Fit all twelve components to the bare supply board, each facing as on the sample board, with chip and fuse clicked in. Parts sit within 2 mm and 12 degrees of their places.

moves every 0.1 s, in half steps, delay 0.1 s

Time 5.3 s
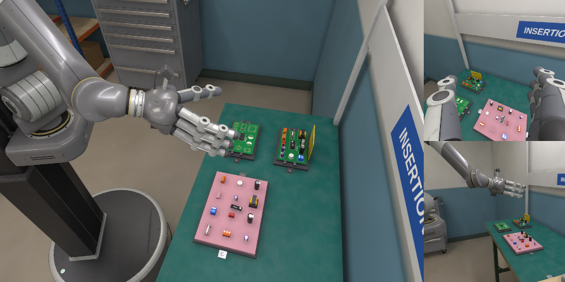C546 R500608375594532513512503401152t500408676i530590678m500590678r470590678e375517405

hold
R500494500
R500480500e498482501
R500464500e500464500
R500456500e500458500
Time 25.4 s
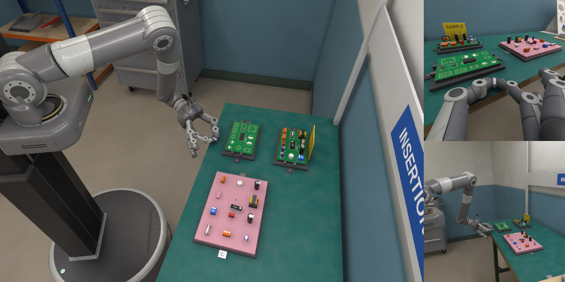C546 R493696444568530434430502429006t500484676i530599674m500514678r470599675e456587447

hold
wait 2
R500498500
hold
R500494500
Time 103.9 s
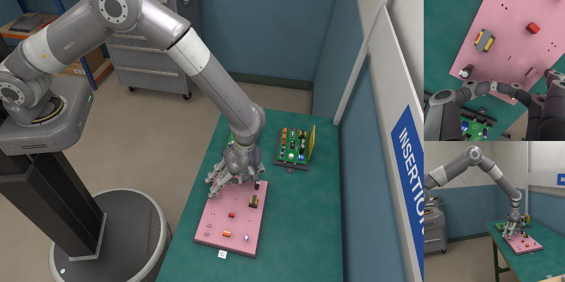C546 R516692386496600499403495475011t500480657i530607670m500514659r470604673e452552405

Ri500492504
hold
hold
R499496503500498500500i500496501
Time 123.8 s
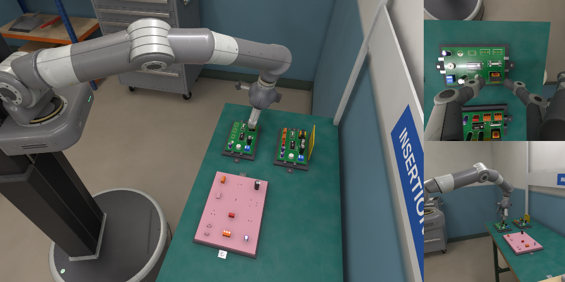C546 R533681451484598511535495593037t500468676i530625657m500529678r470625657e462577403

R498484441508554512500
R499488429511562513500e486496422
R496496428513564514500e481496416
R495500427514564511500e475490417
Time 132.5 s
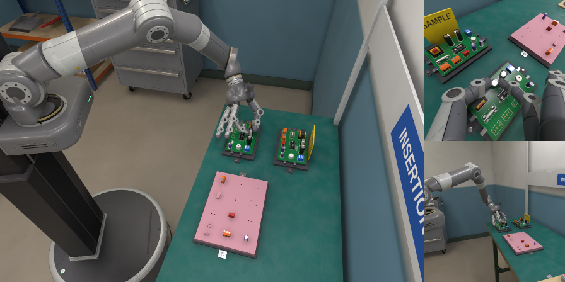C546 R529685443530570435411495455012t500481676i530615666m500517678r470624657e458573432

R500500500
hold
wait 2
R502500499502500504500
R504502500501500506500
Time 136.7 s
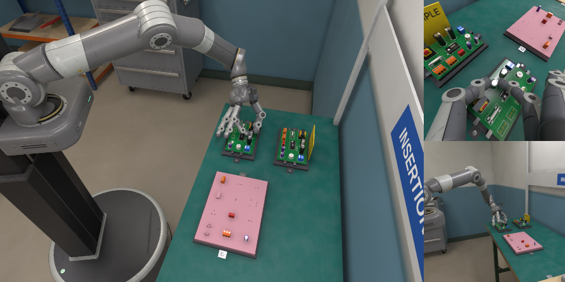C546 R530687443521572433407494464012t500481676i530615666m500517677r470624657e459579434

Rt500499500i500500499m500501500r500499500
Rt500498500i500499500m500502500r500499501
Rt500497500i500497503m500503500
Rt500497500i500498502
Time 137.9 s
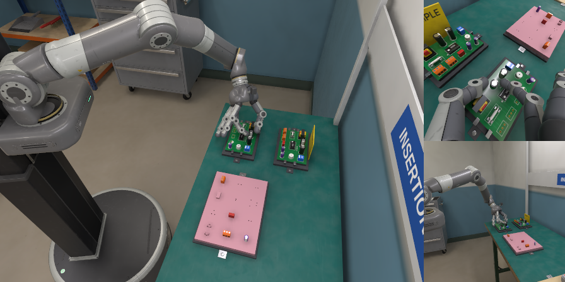C546 R530686443521572433407494464023t500476676i530623658m500522678r470625657e459578434

R500474500i500501499e497484495
R500482496500502500500e497488495
R497492484497504499500e499494494
R491494462497508499500
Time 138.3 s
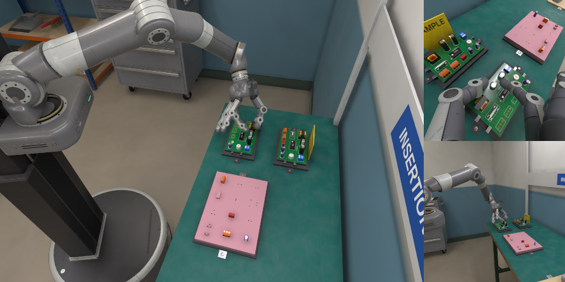C546 R530681443521572433407494465023t500476676i530624657m500522678r470625657e458575432

R484492439495514498500
R478492413492522497500
R472498393492526497500
R472498383492528497500e503486452
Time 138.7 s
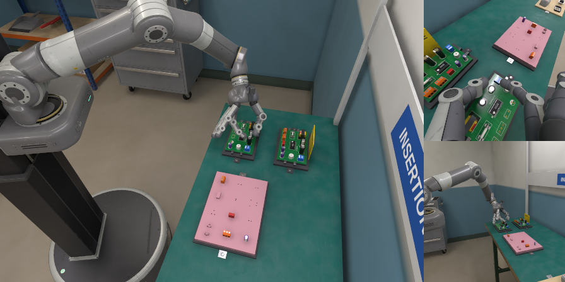C546 R526680430514569429403494475023t500476676i530625657m500522678r470625657e458571428

R469500382490528498500e503492452
R468502380489528501500e503498456
R471500381489528501500e503500461
R471500381488528499500e503504456
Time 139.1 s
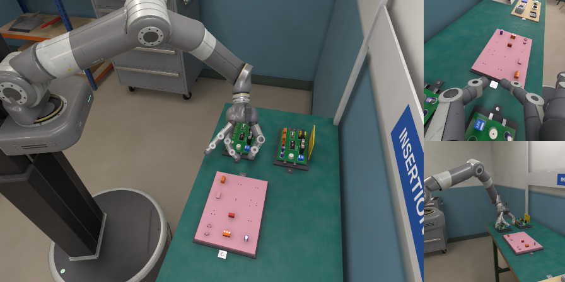C546 R520680403500563423400495496023t500476676i530625657m500522678r470625657e459569417

R471502381491528500500
R472504383491528500500
R473504389489526501500
R477514407492522502500
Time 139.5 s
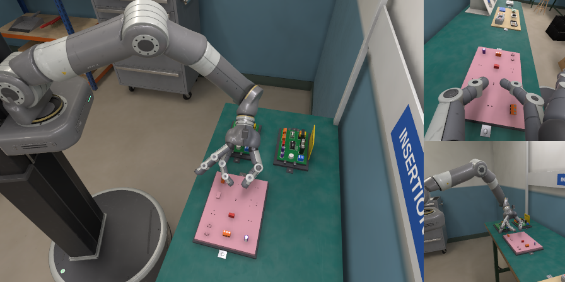C546 R513680376483558420402496518023t500476676i530625657m500522678r470625657e460570407

R482522426494516501500e508532465
R489526454496510500500
R495526480498504501500
R498516496
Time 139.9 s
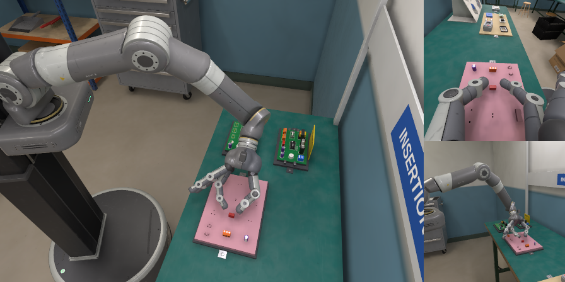C546 R509684359472554420405497531023t500476676i530625657m500522678r470625657e461576400

R500510500
hold
hold
hold
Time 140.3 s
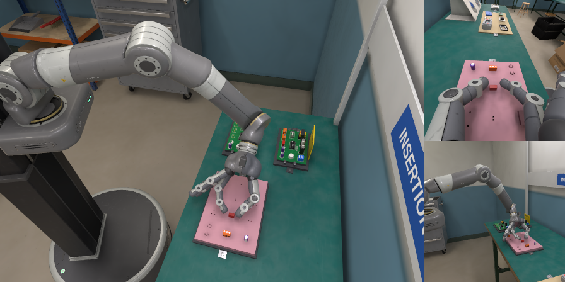C546 R509687359472553420405496531023t500476676i530625657m500522678r470625657e462578400

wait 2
R498504501
R498510501
R500514500
R500516500
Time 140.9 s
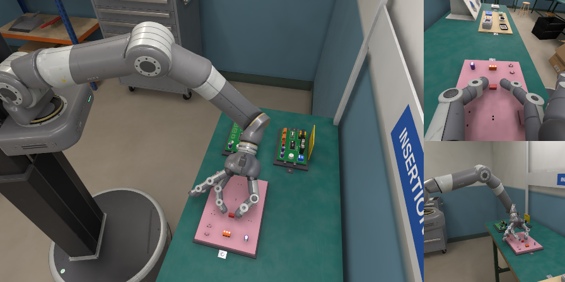C546 R508688359472553420405496531023t500476676i530625657m500522678r470625657e462579400

R500514500
R500510500
hold
hold
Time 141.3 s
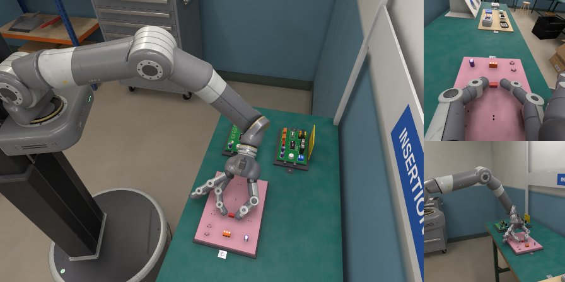C546 R508691359472553420405496531023t500476676i530625657m500522678r470625657e462582401

R500500500
hold
Rt500504500m500497500
Rt500505500m500496500
Rt500505500
Rt500505500m500496500
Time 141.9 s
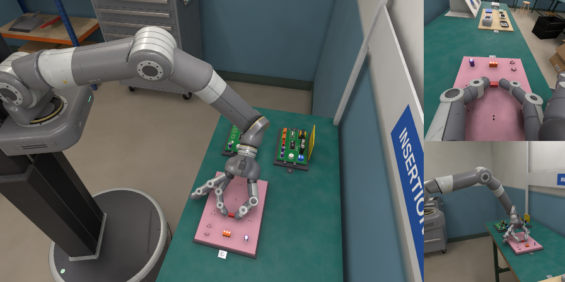C546 R508691359472553420405496531017t500479676i530625657m500519678r470625657e462582401

Rt500501500m500496500
Rt500502499i500499501m500497499r500499501
Rt500506497i500494505m500491496r500494505
Rt500510496i500493506m500487494r500493506
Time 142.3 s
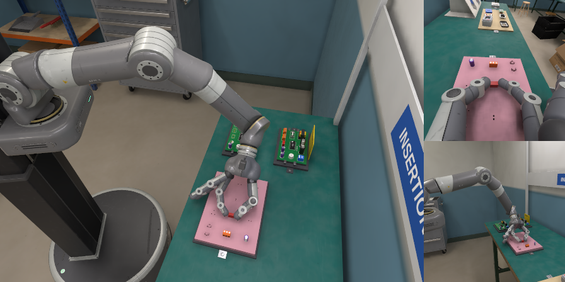C546 R508691359472553420405496531015t500480676i530624657m500518678r470625657e462582401

Ri500492506r500493506
Ri500492506m500487495r500492506
Rt500509497i500492506r500492506
Ri500492505r500492506
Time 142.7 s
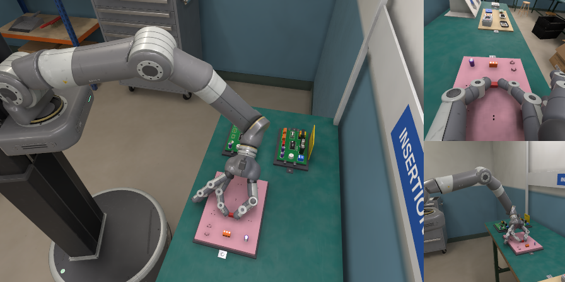C546 R508691359472553420405496531013t500481675i530615665m500517677r470615665e462582401

Ri500492505r500492505
Ri500506496r500505496
Ri500506496r500506496
Ri500506496r500506496
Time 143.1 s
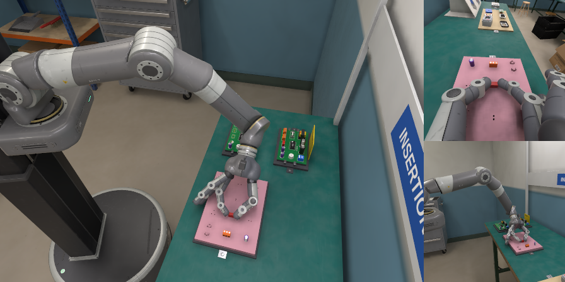C546 R508691359472553420405496531012t500481675i530612667m500517677r470611667e462582401

Ri500506495r500506495
Ri500506495r500505496
Ri500506495r500506495
Ri500506495r500506495
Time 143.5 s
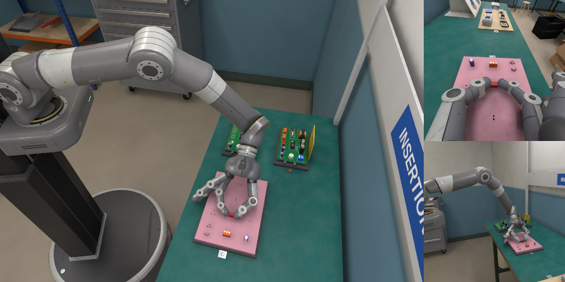C546 R508691359472553420405496531012t500481675i530619662m500517677r470619662e462582401

hold
hold
hold
R500496500
R500490500
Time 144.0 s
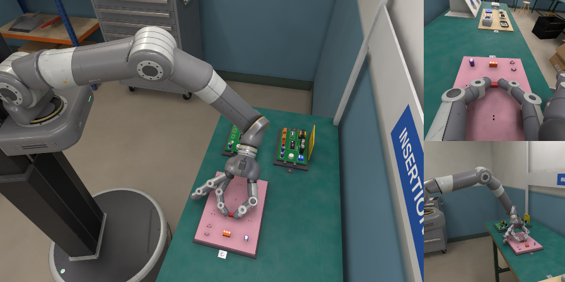C546 R508691359472553420405496531012t500481675i530623658m500517677r470623658e462582401

R498478505500498500500
R499468516500494500500
R500466540500480500500
R500470564498466501500e485444529
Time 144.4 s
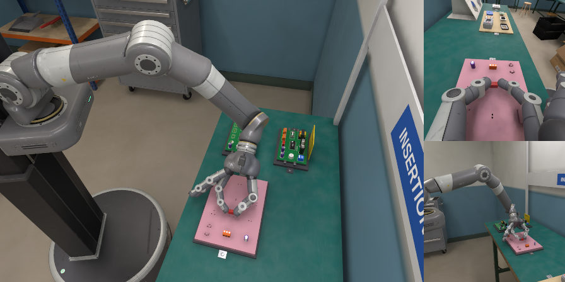C546 R508687360474553420404497529012t500481675i530623658m500517677r470624658e461577401

R500480591498454501500e484446539
R500490609500444500500e482448549
R500496618500438500500e481454552
R499498621500438500500e483464548
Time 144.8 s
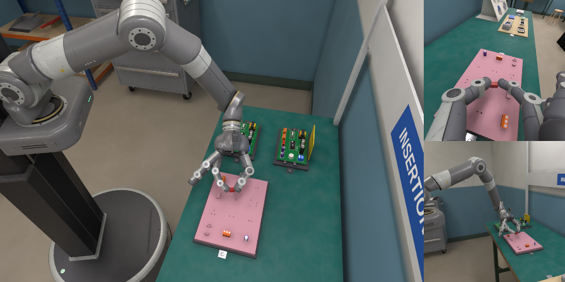C546 R509682379503553415400496495012t500481675i530623658m500517677r470624658e458565410

R501500620500438500500e483470544
R502502619500436500500e485476538
R501502617501436502500e486480531
R501500615501436502500e487482524
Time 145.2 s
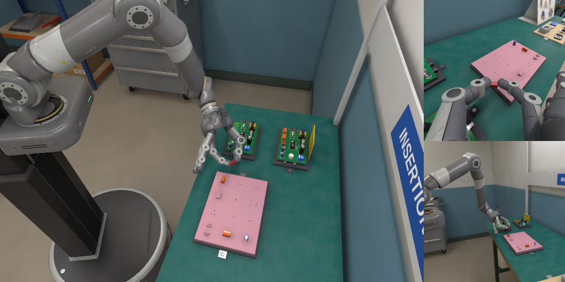C546 R510682407543553426415496448012t500481675i530624658m500517677r470624658e454558420

R502500613502436499500e490488516
R503504607502440499500e495494509
R505512589500450500500e503506505
R506520568500460500500
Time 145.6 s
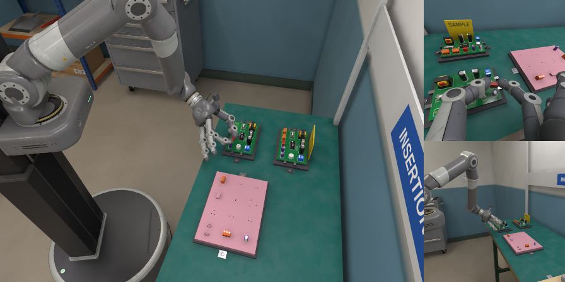C546 R510682433572553455449496414012t500481675i530624658m500517677r470624658e452555425

R504524540500474500500
R503524516502488499500
R502518504
R502510499
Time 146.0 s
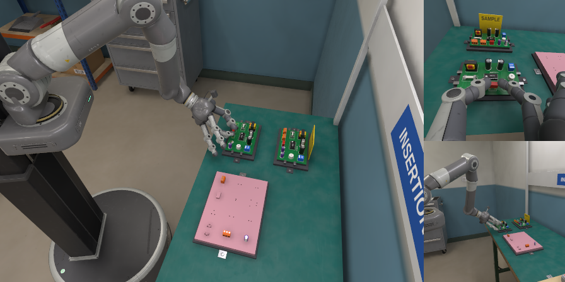C546 R511687444580553471468496405012t500481675i530624658m500517677r470624658e454559426

R502502499
hold
R499500498
hold
hold
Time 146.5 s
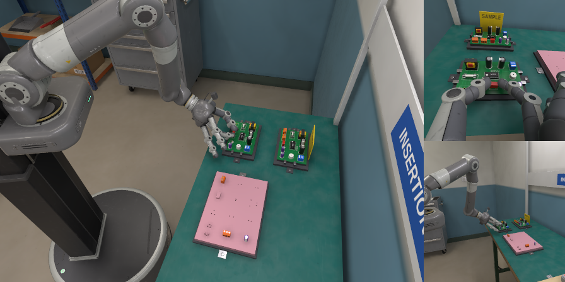C546 R511689444580553471468497405012t500481675i530624658m500517677r470624658e454560426

R500500500496498502500
R500502500495498503500
R501504502
R500506500498500501500
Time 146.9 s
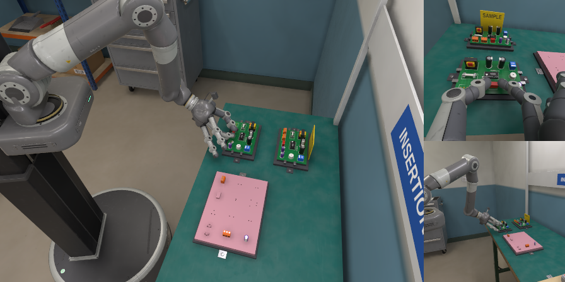C546 R511689444579553471469494405012t500481675i530624658m500517677r470624658e454560426

R500506500
R500506500
R499506498
R499506498
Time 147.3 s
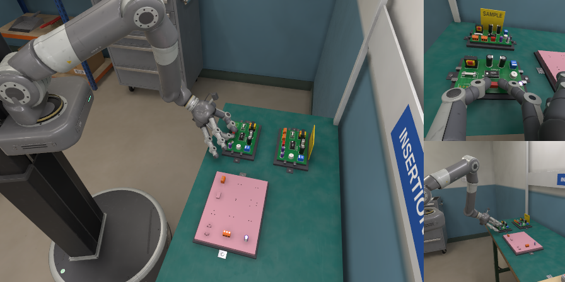C546 R511690444579553470469493405012t500481675i530624658m500517677r470624658e455562427

R500504500
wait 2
Rt500504499m500493498r500501499
Rt500501500m500499500r500499500
Rt500499500m500501500r500499500
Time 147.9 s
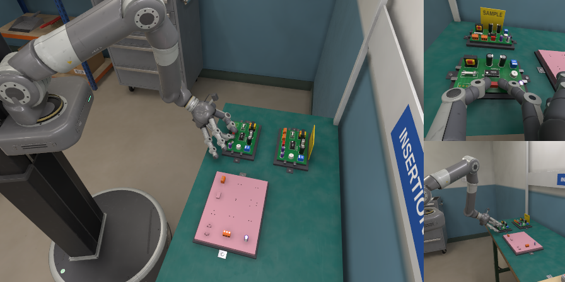C546 R511691444579553470469493405014t500481676i530624658m500518678r470624658e455562427

Rt500497500m500503500r500500501
Rt500497500m500503500r500501500
hold
Rt500498500m500501500
Rt500498500
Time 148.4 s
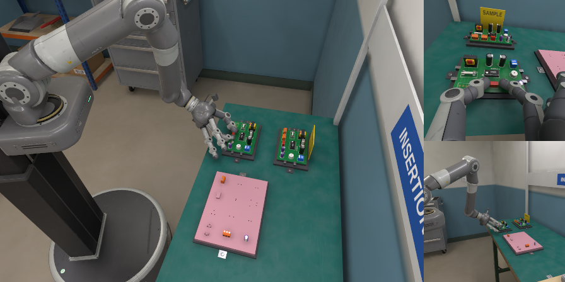C546 R511691444579553470469493405019t500478676i530624658m500521678r470624657e455562427

Rt500498500
Rt500498500
R500496500t500498500
R500488500
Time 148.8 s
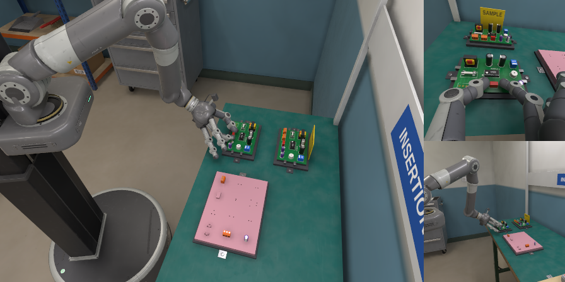C546 R511691444579553470469493405020t500477676i530624658m500521678r470624658e455562427

R500480500
R500478500m500501500r500501499
R500484496i500501499
R500490491
